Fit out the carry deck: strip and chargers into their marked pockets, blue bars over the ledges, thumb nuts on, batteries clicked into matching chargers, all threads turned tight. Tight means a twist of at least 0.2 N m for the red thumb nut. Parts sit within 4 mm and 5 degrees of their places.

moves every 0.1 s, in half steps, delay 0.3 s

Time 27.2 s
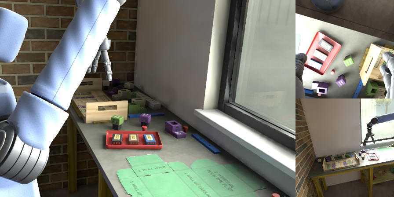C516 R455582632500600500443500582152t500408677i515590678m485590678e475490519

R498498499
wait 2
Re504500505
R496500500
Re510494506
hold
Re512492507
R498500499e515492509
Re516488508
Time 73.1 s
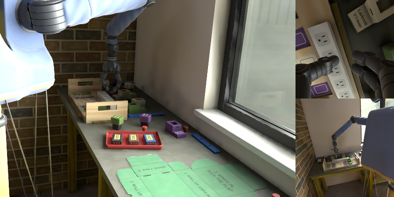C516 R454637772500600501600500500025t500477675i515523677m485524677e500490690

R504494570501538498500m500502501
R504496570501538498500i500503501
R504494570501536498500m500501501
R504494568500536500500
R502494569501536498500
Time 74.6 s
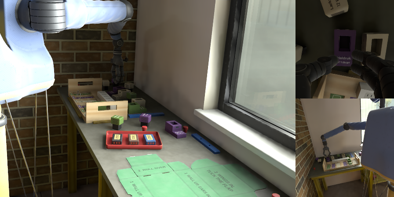C516 R459635817500600500553500415026t500475676i515524678m485524678e470512714

R497500498500590500500
R498498499500590500500
R497498498498588499500
R495496497498586499500e485522505
R495498497500574500500e490506505
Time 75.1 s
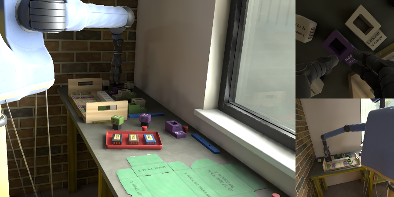C516 R459635818500600500464500407026t500475676i515524678m485524678e472521713

R497498498500556500500e487494511
R498496499500532500500
R497498498
hold
hold
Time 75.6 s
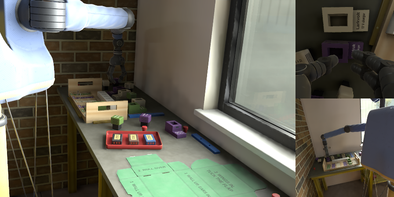C516 R459635817500600500414500450026t500475676i515524678m485524678e473523712

hold
hold
hold
R495496497
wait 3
R497514498501496498500e482502510
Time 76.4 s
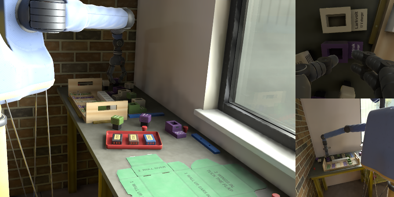C516 R459635817499600500413499451026t500475676i515524678m485524678e473523712

R496530500501492498500e477502512
R494540499500492500500e476516513
R495544497500492500500
R498532499
R498522499
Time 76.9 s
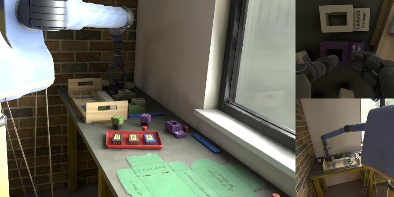C516 R458640817500600500415500448026t500475676i515524678m485524678e471522713

R497516498
R497512498
hold
R498500499
hold
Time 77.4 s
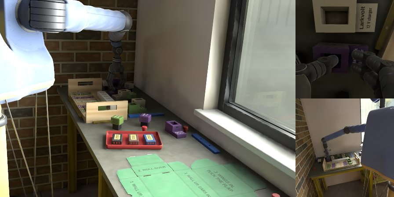C516 R458648817500600500416500445026t500475676i515524678m485524678e470527714

hold
Rt500503500i500496500m500496500
Rt500511500i500489500m500489500
Rt500506498i500495498m500495498
Rt500501500i500498500m500498500
Rt500502499i500498499m500498499
